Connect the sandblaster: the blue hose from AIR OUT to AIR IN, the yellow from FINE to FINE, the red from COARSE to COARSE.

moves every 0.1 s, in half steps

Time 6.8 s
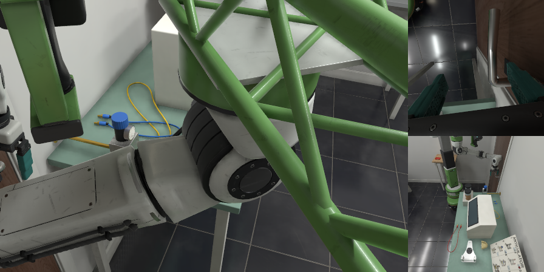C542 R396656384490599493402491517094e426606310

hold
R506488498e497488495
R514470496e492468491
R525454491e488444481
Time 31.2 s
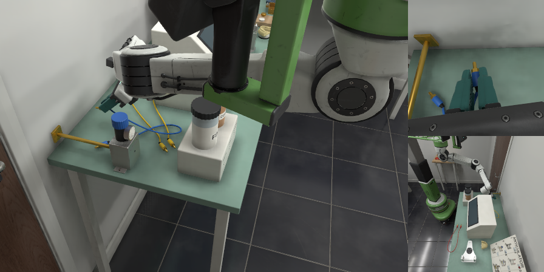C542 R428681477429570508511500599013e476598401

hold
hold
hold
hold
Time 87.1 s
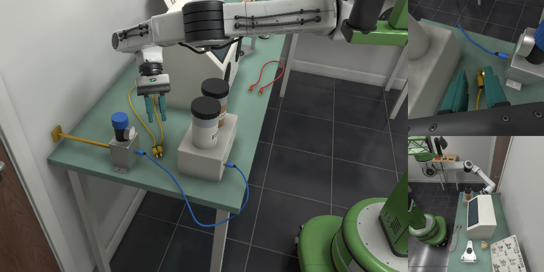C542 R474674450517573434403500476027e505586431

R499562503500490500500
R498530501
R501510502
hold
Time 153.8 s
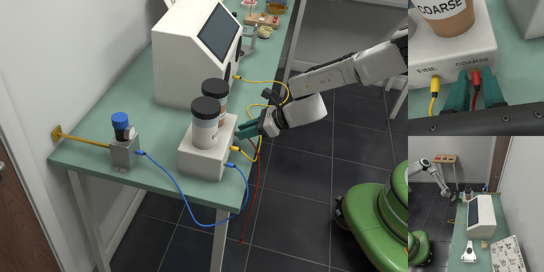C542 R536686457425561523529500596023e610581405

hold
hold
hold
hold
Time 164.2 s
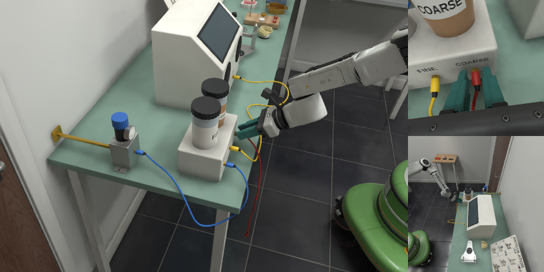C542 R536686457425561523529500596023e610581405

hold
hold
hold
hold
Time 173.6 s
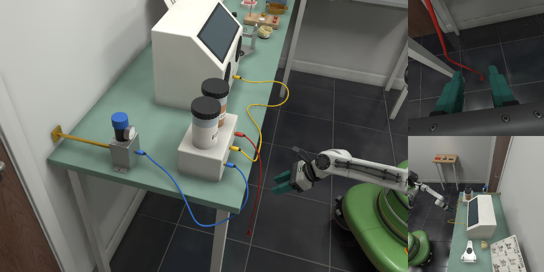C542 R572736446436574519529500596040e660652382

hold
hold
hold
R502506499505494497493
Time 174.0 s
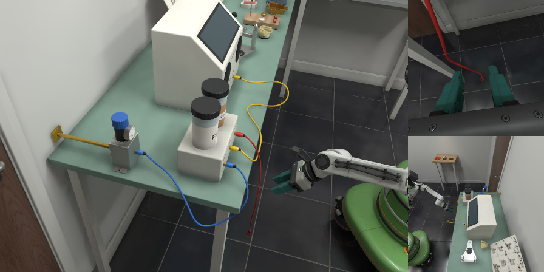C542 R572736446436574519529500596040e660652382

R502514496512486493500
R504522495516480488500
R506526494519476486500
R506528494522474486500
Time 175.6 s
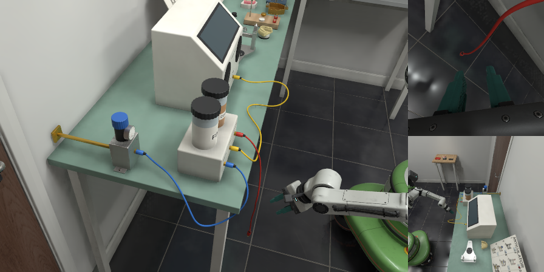C542 R575759441451583526450449570033e667673387

R506528494522474486500e509526511
R506528494521474484500
R506528494521472484500
R504528495522472486500
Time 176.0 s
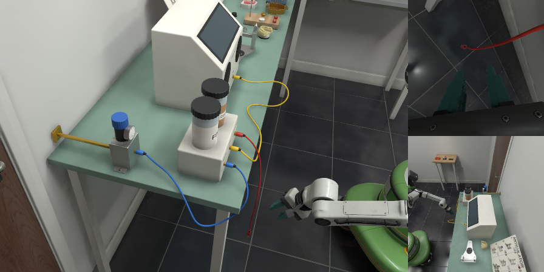C542 R576765440455584530432446549033e669678390

R506528494522472486500
R504528495522474486500
R504526495522474486500
R503526493522472486500
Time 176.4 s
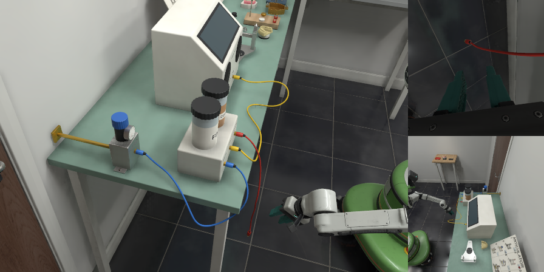C542 R577771439457583536419447525033e672685393

R504526495524472485500
R504526495524474485500
R504526495521474484500
R503528493521472484500
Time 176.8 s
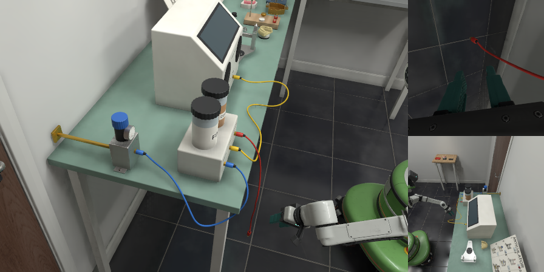C542 R578777438459581541411455499033e674691397

R504528495522472486500
R503526493522472486500
R503526493522474486500
R504526495522474486500
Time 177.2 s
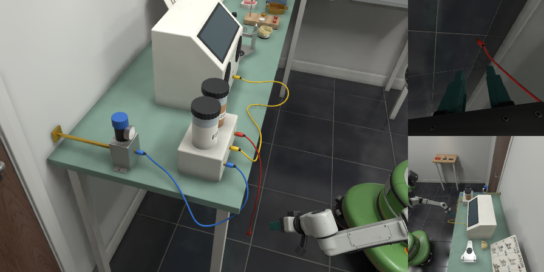C542 R579782436458578546409467474033e676698402

R504526495521472484500e502520518
R504526495521472484500e501518516
R504526495520476487500e500520519
R502520496517480489500
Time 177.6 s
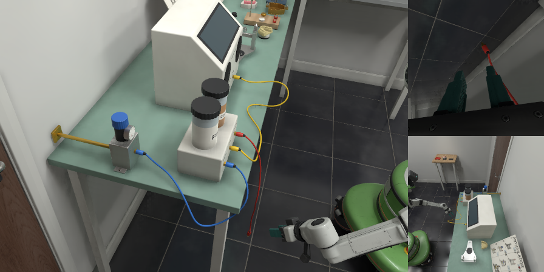C542 R580788435457575550414482453033e676702407

R501514494512484493500
R501508497507490496500
hold
hold
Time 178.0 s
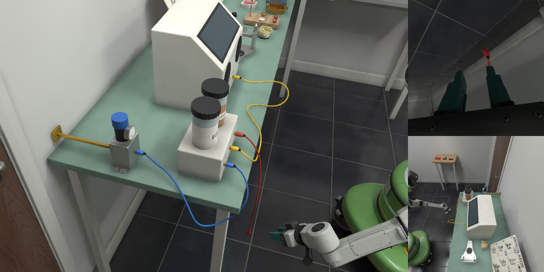C542 R580790435456574551417488445033e677704409

hold
R487516501504502495500
R473536503509502492500
R463552505514500489500
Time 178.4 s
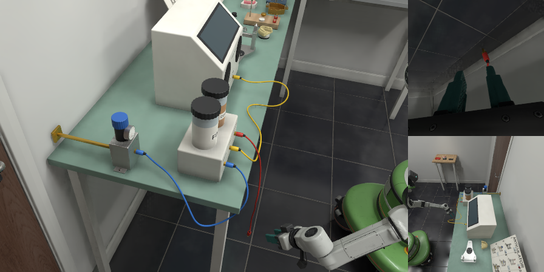C542 R576795435459573555416494445033e671706411

R458558505518498487500
R461554506518500487500
R468544506512500490500
R482524502507500496500
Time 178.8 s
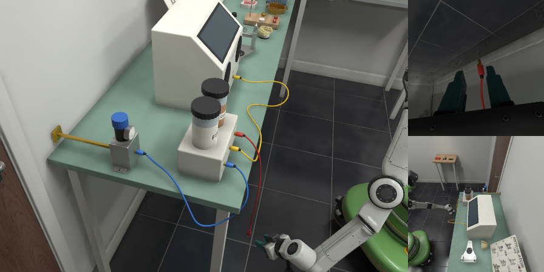C542 R569806436465569564416508446033e649711422

hold
hold
R498500501
hold
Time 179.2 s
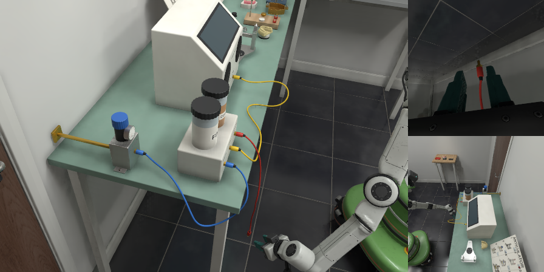C542 R568806436465569564416508446033e646711424

R498502501499498498494
R491510515497500499500
R480522532494500499500
R473528543494500499504
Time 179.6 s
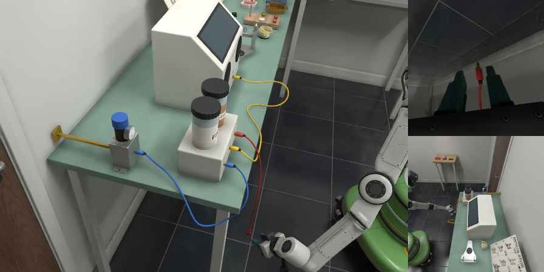C542 R565809441466571562417507445029e643712427

R474526542494500499500
R477520538496500498500
R480514532
R488508519
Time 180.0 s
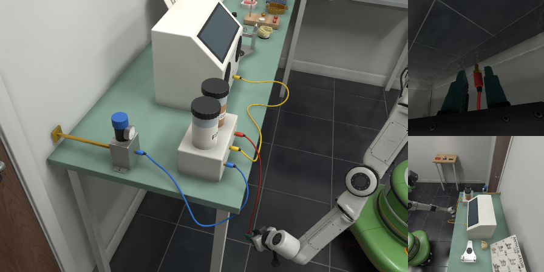C542 R561813448467572561417507445027e636713435

R495504508
hold
hold
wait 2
R499498498
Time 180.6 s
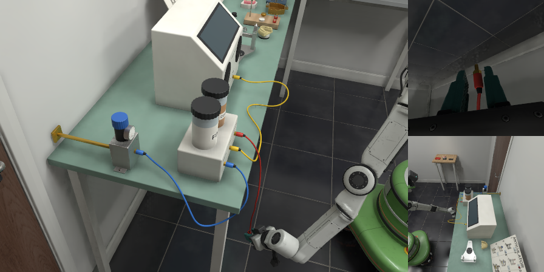C542 R560813448466572560417507445027e635713436

R498496497501500502472
R498496497
hold
hold
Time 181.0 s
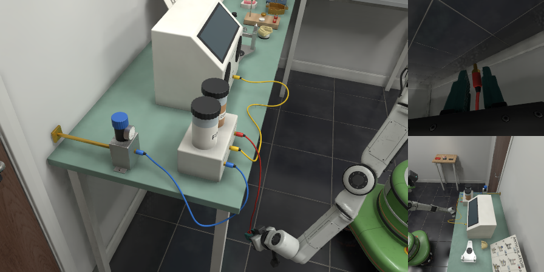C542 R560813448466572561417507445018e635713436

hold
hold
R500498500
R510488496
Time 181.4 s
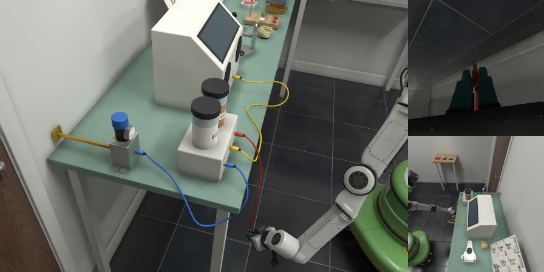C542 R560813448466572561417507445013e635713436

R524474492
R536460487e578490425
R542456488e577486430
R540460489
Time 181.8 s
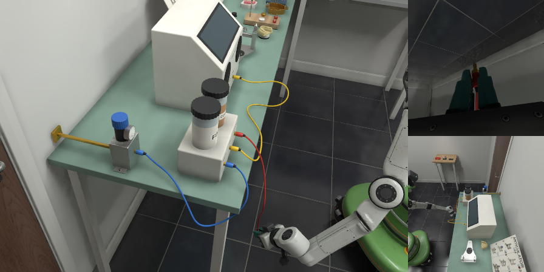C542 R568805445465572560417506445013e650711422

R531468492
R516482495
hold
hold
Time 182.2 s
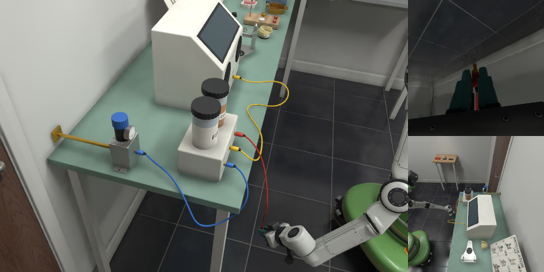C542 R571802445466572561417507445013e656710418

R500498500
hold
R501496497
R498474494495506503500
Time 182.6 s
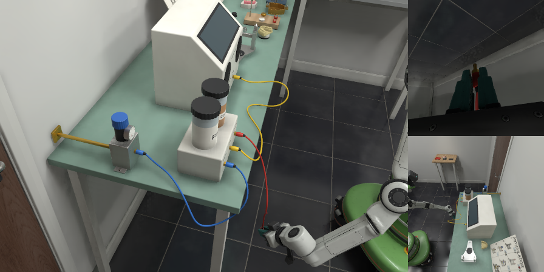C542 R571801444466572561416506446013e657710418

R498446489490510506500
R498418485486516511500
R497400481484520515500e525440430
R499390479482522513500e519428429
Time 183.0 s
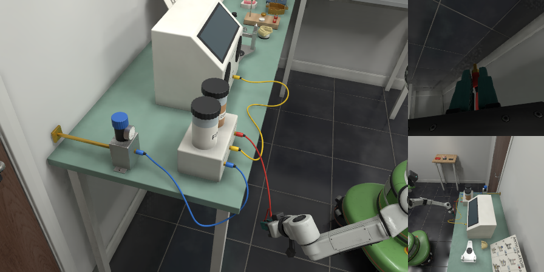C542 R570783441466576556411493456013e662701406

R499388479482522513500e515424434
R497388481482522516500e513424442
R494388480482522516500e510424449
R494388483482522516500e506422454
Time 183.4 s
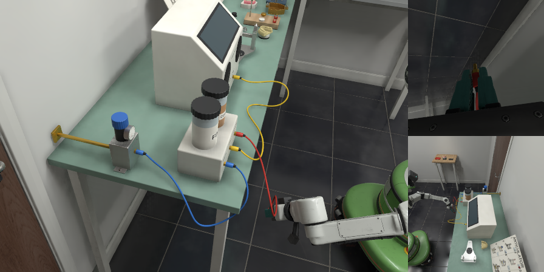C542 R569759437466580550406477473013e665684393

R496388486482522516500e504418457
R496386490480522517500
R495386492479522516500
R493388497479522516500e497420473
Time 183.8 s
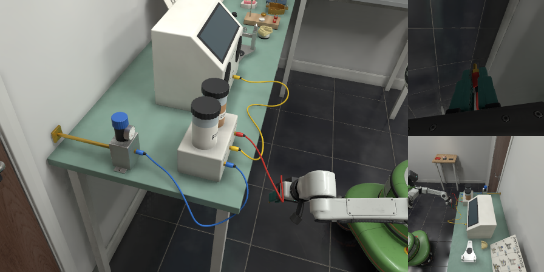C542 R568735434464583543407463492013e666667385

R494388499479524516500e493418478
R494386502480524517500
R494386502480524517500e506456491
R494386502480524517500e505480497
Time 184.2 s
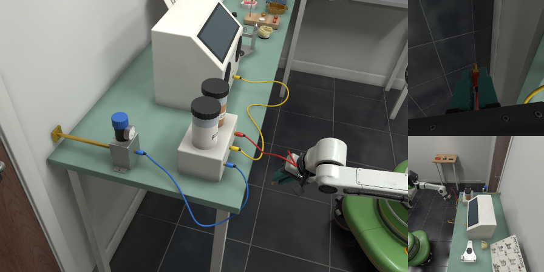C542 R567711435461584537413453515013e666652382

R492386503480522517500e503490498
R492388503479524516500e491498501
R492390505477524517500e482496502
R489400516478524518500e472494504
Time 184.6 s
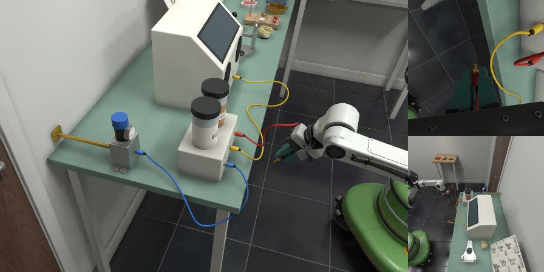C542 R565687436456584530424447537013e665651381

R486412530477524519500e463498505
R483426541477526519500e455498507
R483440551477526519500e445496511
R479452560477524519500e439496512
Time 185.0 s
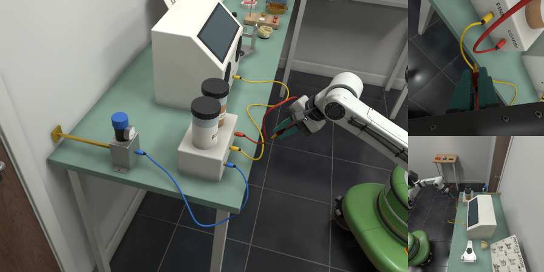C542 R562672445449583525441446560013e656650383

R476462567477524519500e434488515
R475468573477526519500e428494521
R475474577477526519500e426494525
R477478580477526519500e423494532
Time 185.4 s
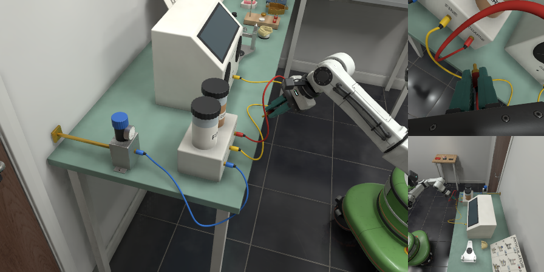C542 R556666460442579521461451578013e641648387

R479482579477526519500e425500535
R480488581477524519500e428498536
R481496583477524519500e432482538
R485504585477526519500
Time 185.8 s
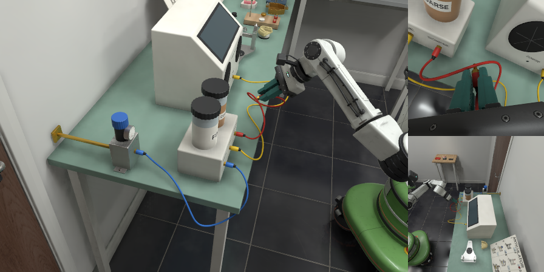C542 R552664478435574519483463591013e625646394

R489512585478526518500
R493522587478526518500
R497530589477526519500
R498538591477524519500
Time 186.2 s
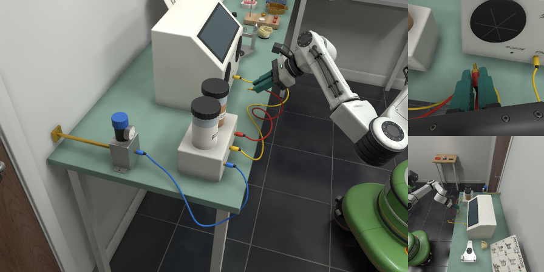C542 R550669497429568519506478597013e612643404

R501542592477524519500
R502544589478524518500
R498542584479524516500
R488542567484518512500
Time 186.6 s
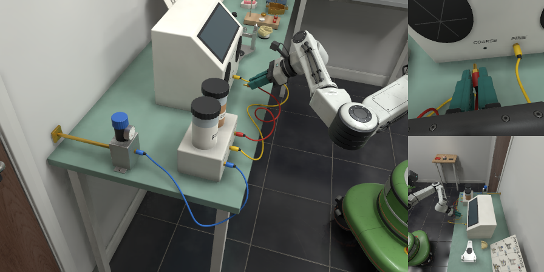C542 R550679515425562522524496597013e600643418

R478540547489512509500
R470536528
R468530517498502501500
R478520507
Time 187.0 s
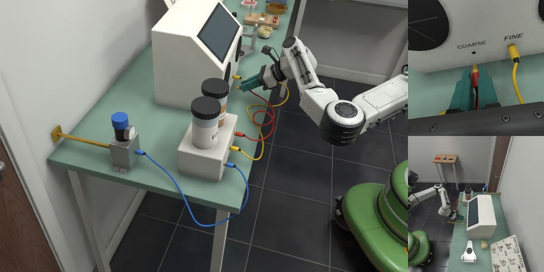C542 R543686521424561522528500596013e595646424

hold
hold
hold
hold
hold
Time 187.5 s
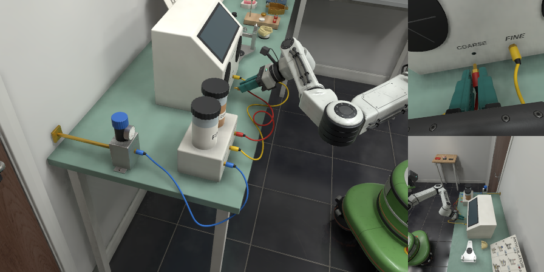C542 R543687521424561522528500596013e595647425

R489498505
R478496509499500503500
R476496510
R483498506
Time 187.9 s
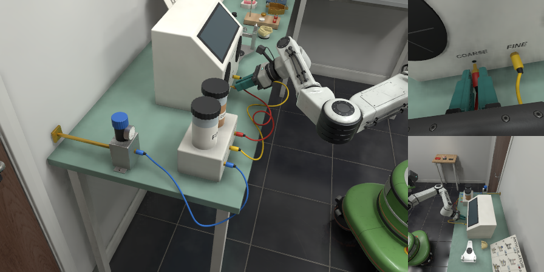C542 R539686522423560522528500596013e594647426

R486498504
R490500504
R492500503
R492500503
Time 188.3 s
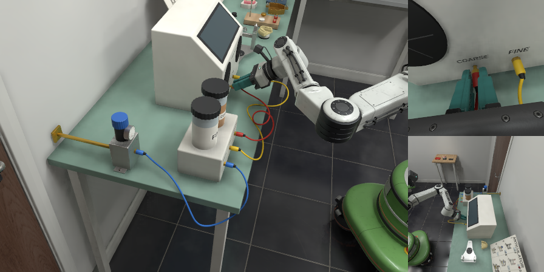C542 R537686523423560522528500596013e594647427

hold
hold
hold
R490500504
R484500505
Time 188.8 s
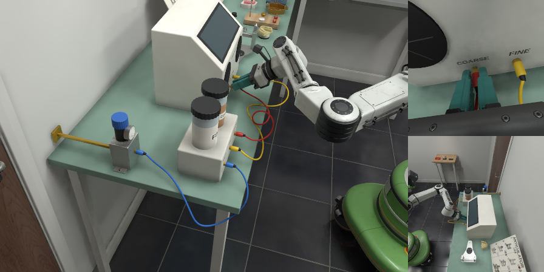C542 R536686523423560522528500596013e593646428

R480500506
R478500507
R483500506
R486498504
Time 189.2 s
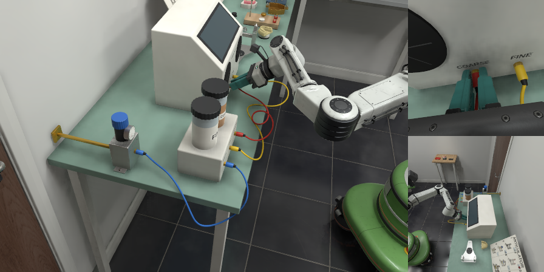C542 R535686523424561522528501596013e593646428

R489498502
R496498500
R498498501
R501498502
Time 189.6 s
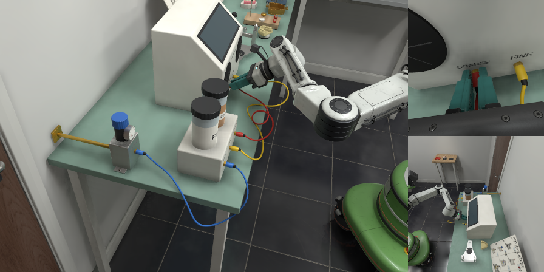C542 R535686523424561522528500596013e593646428

R503498501
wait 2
R501498502500500500514
R501498502500500500511
hold
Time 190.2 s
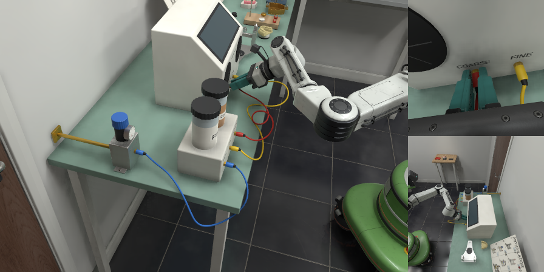C542 R535686523423560522527500596013e593646428

hold
hold
hold
hold
hold
